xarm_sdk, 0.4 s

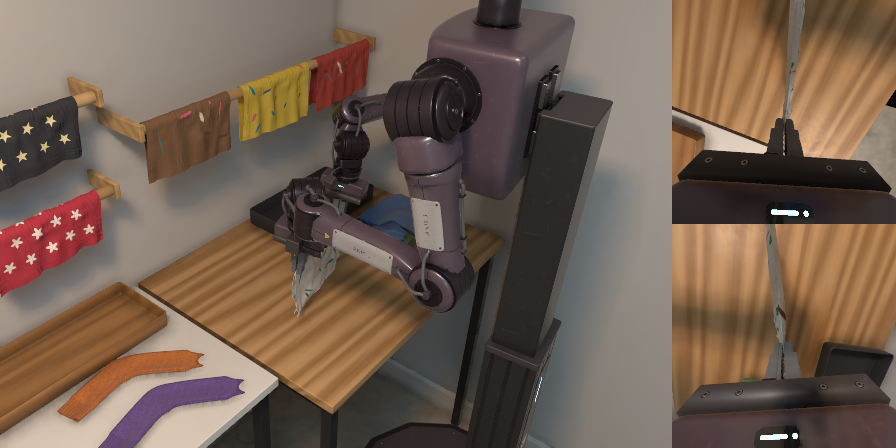R 409 -85 966, 10 10 -99, 98 15 12, 2. L 374 133 967, 15 -7 -99, -98 -15 -13, 2. Base. Camera -287 1061 1822, 44 -72 -54, -84 -53 3
right.set_servo_cartesian([408.8, -85.5, 966.3, 173.2, -4.7, 99.4])
right.set_gripper_position(16)
left.set_servo_cartesian([374.3, 133.2, 966.9, -172.2, -5.1, -81.8])
left.set_gripper_position(16)
base.move(0.0, 0.0, 0.0)

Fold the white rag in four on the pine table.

right.set_servo_cartesian([436.3, -66.6, 968.5, 172.5, -2.3, 109.0])
right.set_gripper_position(0)
left.set_servo_cartesian([359.5, 134.6, 967.9, -172.2, -6.5, -72.0])
left.set_gripper_position(0)
base.move(0.0, 0.1, 0.0)
